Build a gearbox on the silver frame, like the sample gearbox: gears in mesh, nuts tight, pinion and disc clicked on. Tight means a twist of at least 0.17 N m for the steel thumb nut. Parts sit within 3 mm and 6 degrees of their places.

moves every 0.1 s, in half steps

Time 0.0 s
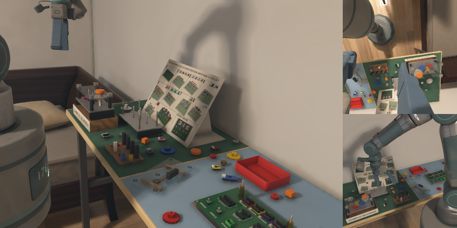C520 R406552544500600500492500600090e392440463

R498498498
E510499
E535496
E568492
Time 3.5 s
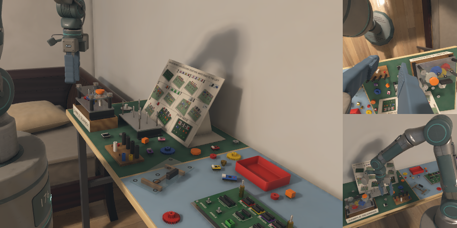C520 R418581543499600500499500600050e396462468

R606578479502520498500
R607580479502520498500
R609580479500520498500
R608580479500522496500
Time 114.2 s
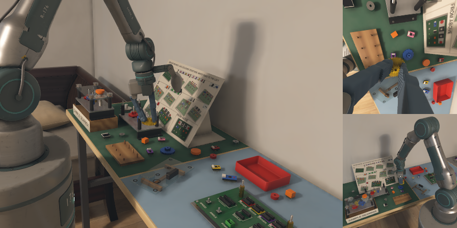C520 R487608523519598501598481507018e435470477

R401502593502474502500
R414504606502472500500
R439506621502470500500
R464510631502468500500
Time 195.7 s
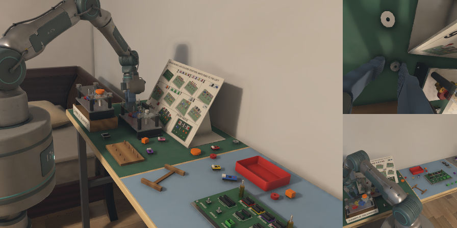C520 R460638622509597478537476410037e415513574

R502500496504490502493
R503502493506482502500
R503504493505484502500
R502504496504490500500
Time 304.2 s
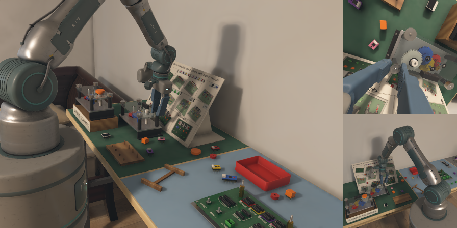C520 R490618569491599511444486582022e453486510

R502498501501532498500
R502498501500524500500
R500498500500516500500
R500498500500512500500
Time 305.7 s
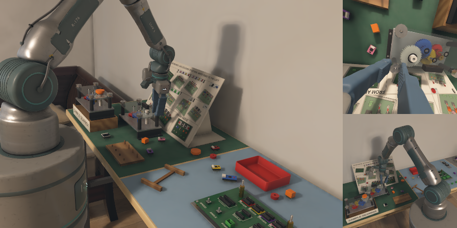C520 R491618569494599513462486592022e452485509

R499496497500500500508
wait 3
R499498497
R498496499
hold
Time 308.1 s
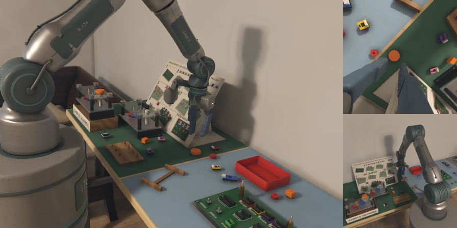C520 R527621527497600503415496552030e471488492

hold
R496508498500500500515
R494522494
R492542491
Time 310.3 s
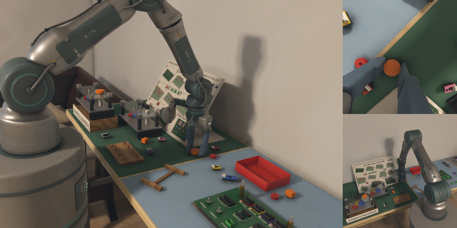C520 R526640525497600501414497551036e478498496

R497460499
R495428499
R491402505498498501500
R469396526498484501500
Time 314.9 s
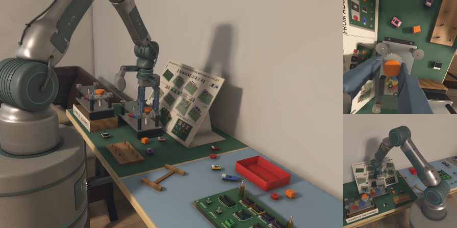C520 R477617570496600498408496462044e444484514

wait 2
R496498498
R496496498
R496482498
R496462494
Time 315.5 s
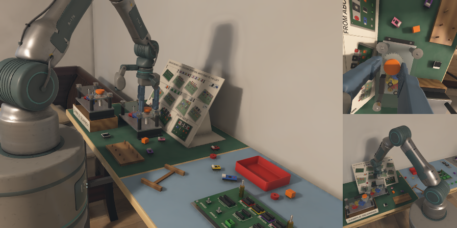C520 R477615570496600498408496462044e443484513

R488436482
R480418470501498498500
R474410459502498496500
R471418455502500496500
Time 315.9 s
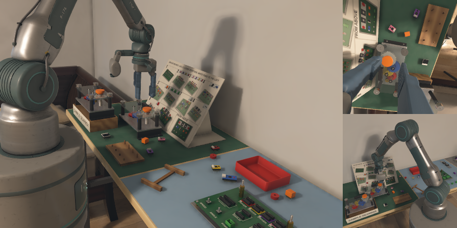C520 R473599563498600500408499461044e437474503

R476440464
R486464477499500497500
R496484490
R497494497
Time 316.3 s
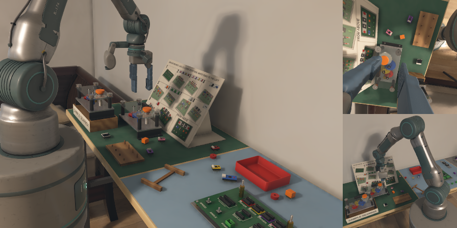C520 R470592559500600500408500461044e432469495

hold
hold
hold
hold
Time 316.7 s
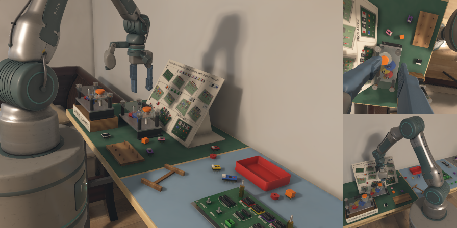C520 R470592559500600500408500461044e432469495

hold
hold
hold
hold
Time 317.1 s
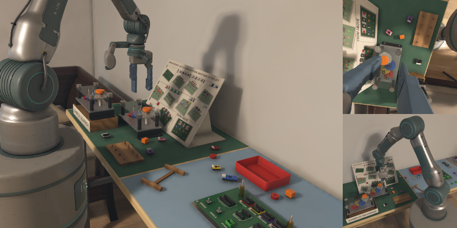C520 R470592559500600499408500461044e432469495

done
